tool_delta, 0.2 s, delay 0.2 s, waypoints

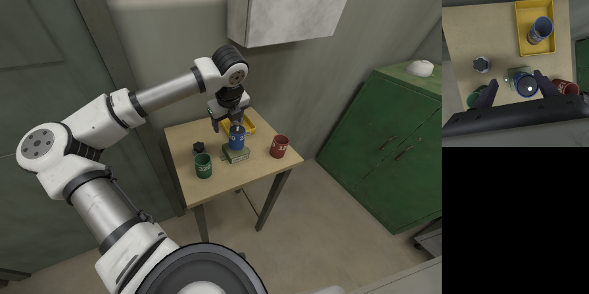R 22 353 448, 2 94 33, 88 -17 45, 76. Camera 499, 0 72 69, 100 0 0

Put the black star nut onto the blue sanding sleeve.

R522453515516490401500
